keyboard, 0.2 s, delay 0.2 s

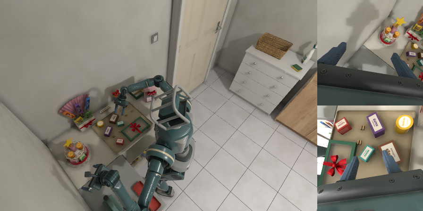R -312 1365 944, -24 78 -58, -91 4 42, 57. L -345 1059 311, -71 67 22, 30 0 96, 110. Base. Camera 1494, 2 80 60, 100 -2 0

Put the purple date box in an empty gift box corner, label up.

R> a27 f10 s38 q5 j1
